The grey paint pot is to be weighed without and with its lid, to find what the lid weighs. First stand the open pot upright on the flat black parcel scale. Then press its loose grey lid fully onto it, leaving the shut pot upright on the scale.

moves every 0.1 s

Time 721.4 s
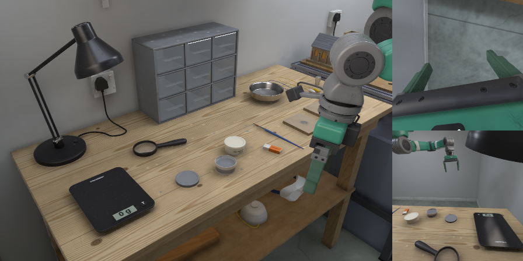C530 R555600380488599497549509587110e648538371

R500500500500500500484
R497502507500499500500
R493506518501497501500
R488511531502493502500
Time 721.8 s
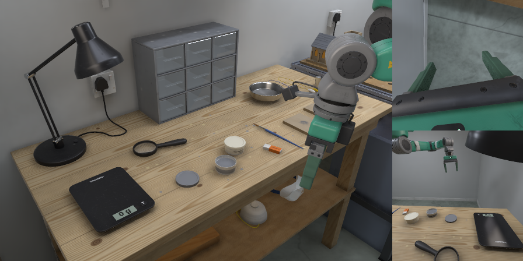C530 R554601383488599497547508588094e646538371

R484514542503490503500
R481516549503488504500
R480516551503486505500
R479517551503485506500
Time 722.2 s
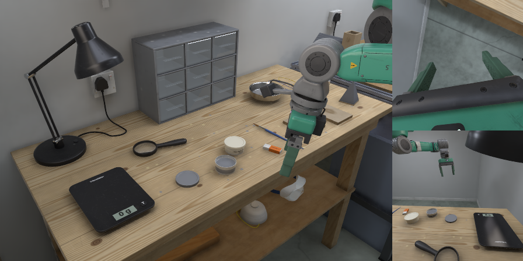C530 R546608404482598498529507595094e635541368

R479516551503484507500
R479516551503484507500e455523496
R480516550503483507500e450525499
R479517550503483507500
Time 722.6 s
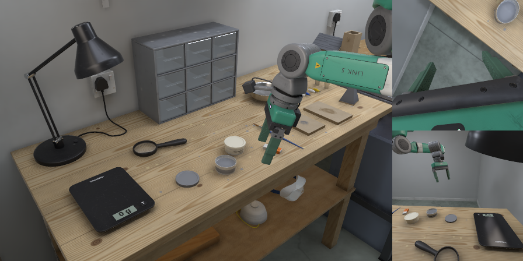C530 R537615424474596497506505600094e617549366

R479518549502483507500
R481520550502484507500
R483521549501484507500
R485524547501485507500
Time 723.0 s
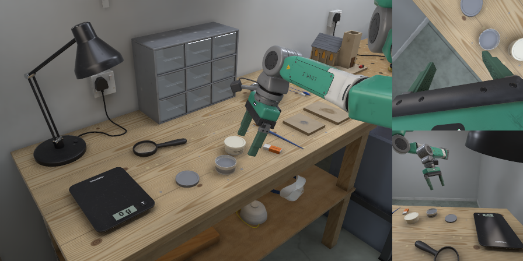C530 R530623443466594492484502599094e593560371

R485528546500486506500
R487531542500488505500
R488534539500489505500
R492532530500492504500
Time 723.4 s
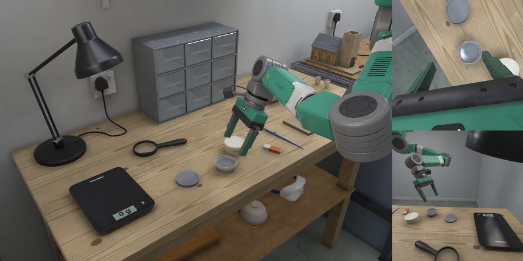C530 R524636460462591486467500595094e573575383

R494527522
R497517511
R499508505
hold
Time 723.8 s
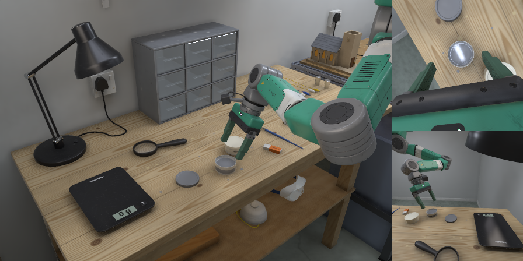C530 R523642464461591486466500594094e568581389

hold
hold
R494507499
R489514499
R489519500
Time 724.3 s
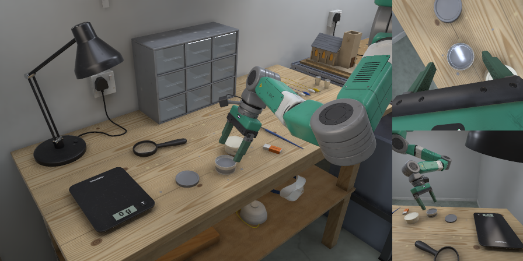C530 R522644464461591486466500594094e568582390

R491521500
R494523500
R496523500
R499520500
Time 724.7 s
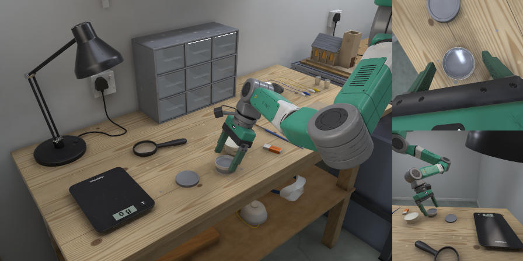C530 R519652464461591486466500594094e568585392

R500516499
R500509500
R500504500
hold
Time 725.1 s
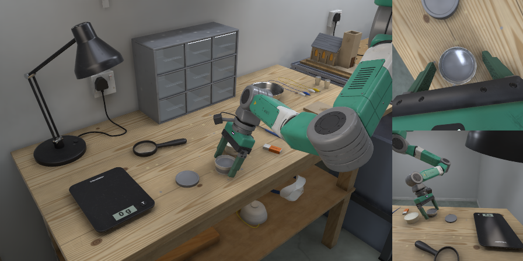C530 R518658464461591486466500594094e569587392

hold
hold
R500499500500500500460
R500500500500500500460
R500500500500500500460
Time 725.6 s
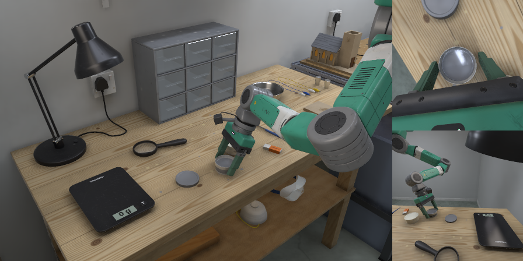C530 R518658464461591486466500594079e569587392

R500500500500500500460
R500500500500500500490
R500500500500500500490
R499495499500500500490
R497486499
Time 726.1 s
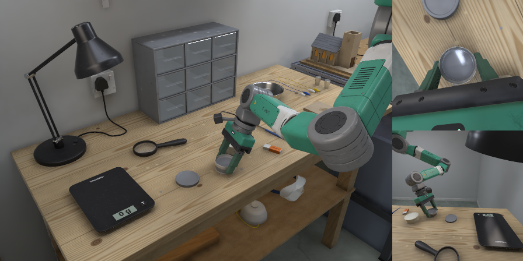C530 R518657464461591486466500594064e569587392

R490480496
R481478493500501500500
R470481488500502500500
R461486485500503500500
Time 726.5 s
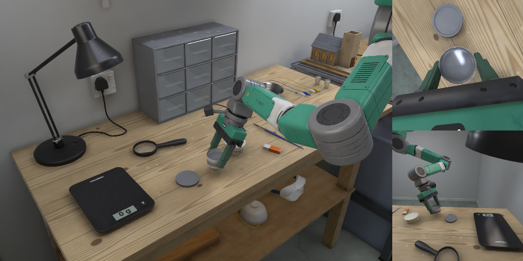C530 R509649461461591486468500595064e567582391

R453491482500503500500e491483499
R448495480500504500500e490484501
R445498479500505501500e489487504
R445500479500506501500
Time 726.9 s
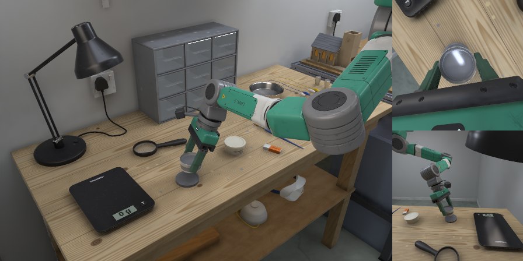C530 R492647454461591488472501596064e563576391

R445500479500505501500
R446500480501505501500
R445500479501505501500
R445500479500506501500
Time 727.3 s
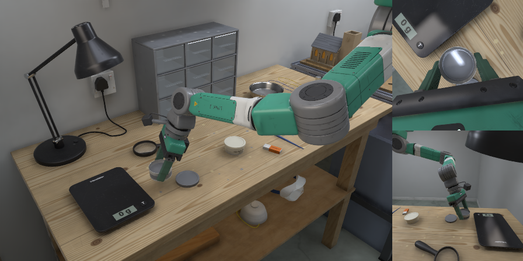C530 R467648444460591492480500598064e557574396

R445500480500505500500
R445501479500505500500
R448501480500504501500
R452501481499503501500
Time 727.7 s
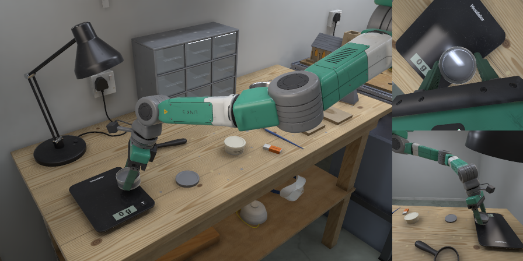C530 R448648437460591495486499599064e549573407

R460500485499502501500
R470500489
R482501493
hold
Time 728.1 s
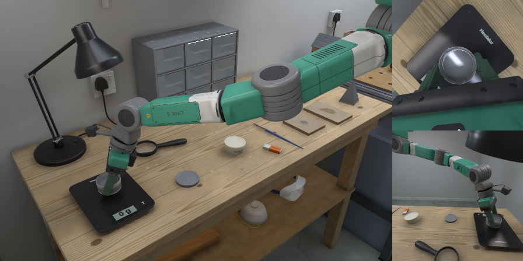C530 R435648432459591495487500599064e542573419

R498501499
hold
hold
R497504503
R495509505
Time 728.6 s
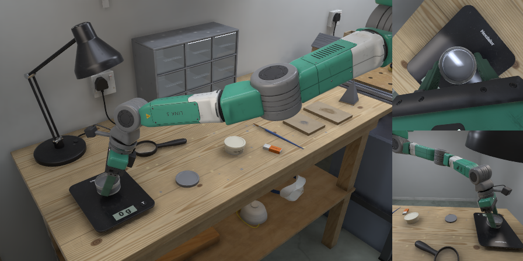C530 R434649432459591494487500599064e541574421

R495511506
R497510503
R498508502
R499507501
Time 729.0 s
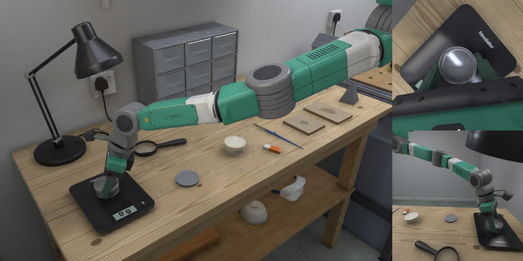C530 R433652433459591495487500599064e540576426

R500505500
hold
hold
R501503500500500500532
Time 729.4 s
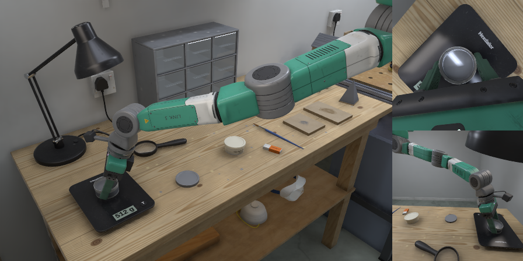C530 R433653434459591494487500599064e540576426

hold
hold
hold
R501493499
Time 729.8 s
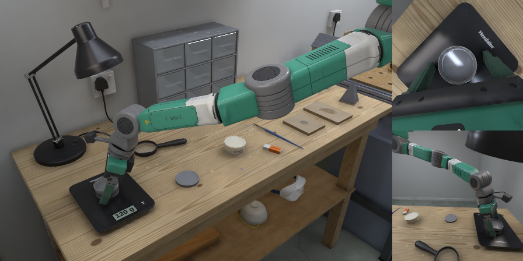C530 R433654434459591494487500599096e540576427

R503482500
R507473501
R513471503
R521475505500501500500
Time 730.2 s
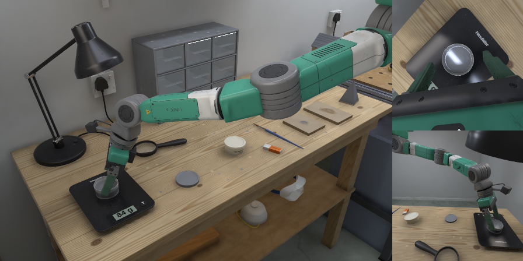C530 R435645434458591494487500599096e542572418

R531480508500502500500
R541486511500502500500
R549491514501503500500
R554496516501503500500
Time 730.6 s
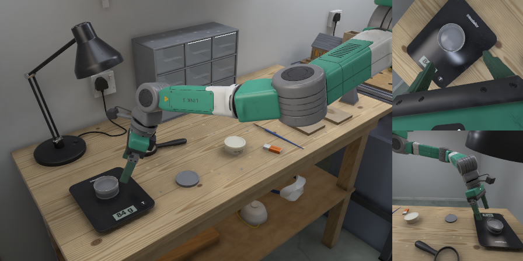C530 R450639438457590495490500600096e551568402

R555499517500503500500
R555500517500503500500
R555501517500503500500
R555504517500503500500
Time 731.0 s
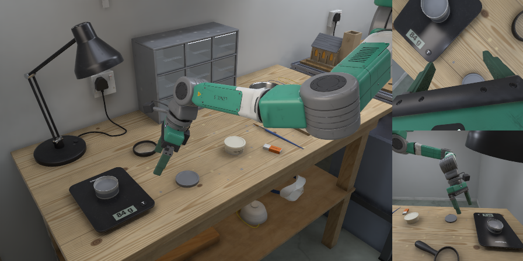C530 R470638444456590497494500600096e561568390

R552507517500503500500
R545510514
R535511511501501499500
R522509507
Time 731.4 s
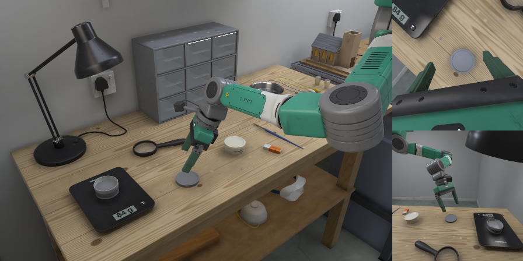C530 R490641451456590498497500600096e569571385

R510505503
hold
hold
R495513500
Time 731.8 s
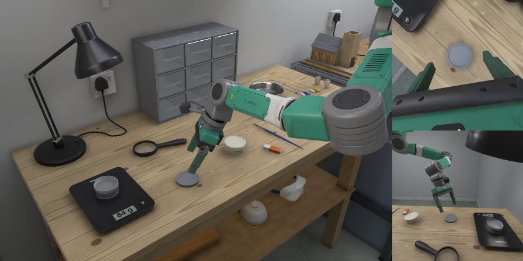C530 R493643452456590499497500600096e570572385

R491526500e494511508
R490533501
R492532500
R495526500
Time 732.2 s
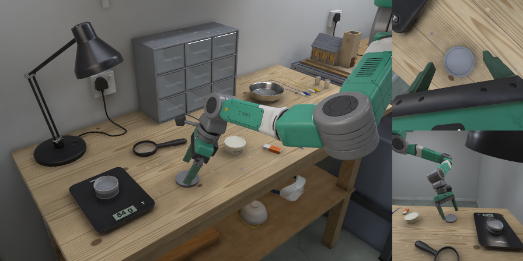C530 R489652452456590499497500600096e568577388

R498518500
R499509501
hold
hold
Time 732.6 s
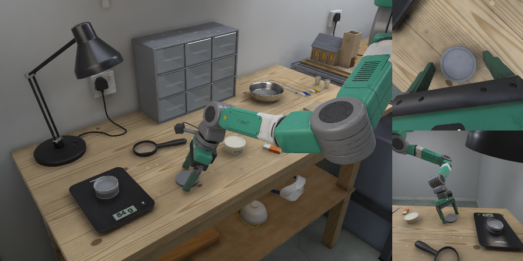C530 R489659452456590499497500600096e567580389

hold
R500500500500500500460
R500500500500500500460
R500500500500500500460
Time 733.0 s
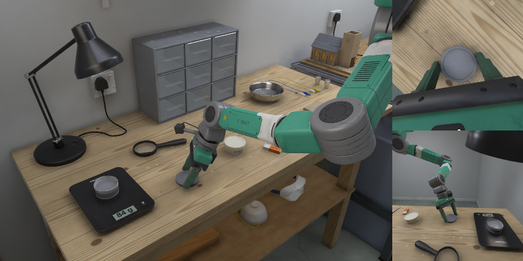C530 R489659452456590499497500600072e568580389

R500500500500500500490
R499494499500500500490
R497484499500500500490
R492476497
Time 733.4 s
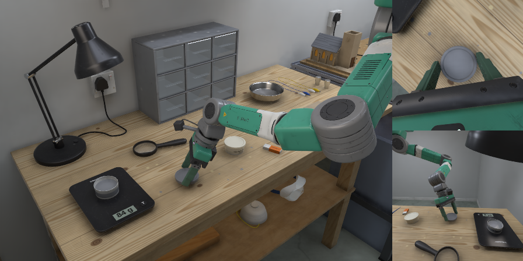C530 R488656451456590499497500600072e567579389

R486475496500499500500
R478477493
R470479491500498500500
R463483488500498500500
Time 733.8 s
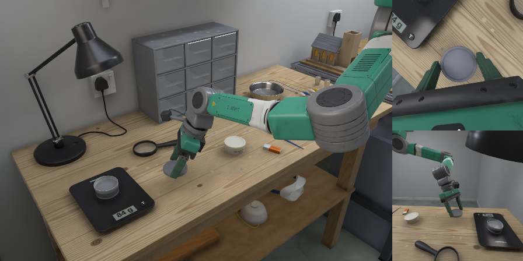C530 R480647449456590498495500600072e564573390

R456486487500497500500e480487514
R451489485500497501500
R449490484500497501500
R449492483
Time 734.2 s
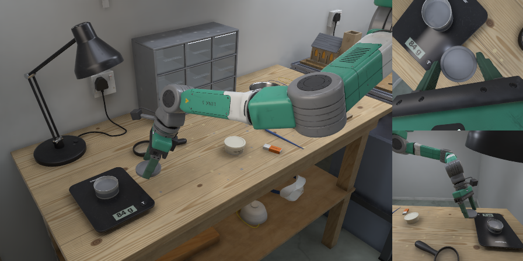C530 R459642442457590496491500600072e556570396

R448493484500498501500
R455494486500498501500
R465496489
R478497493499499501500
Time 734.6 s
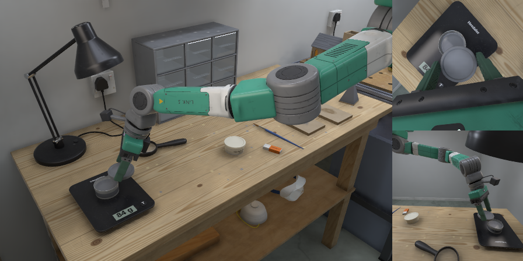C530 R442640437456590496489499599072e547569407

R490499497
hold
hold
hold
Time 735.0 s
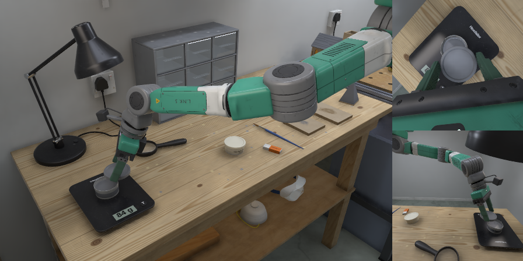C530 R441639437456590495489500599072e546569409

R490502497500500499500
R481504494
R478506494
R484509494500500500500
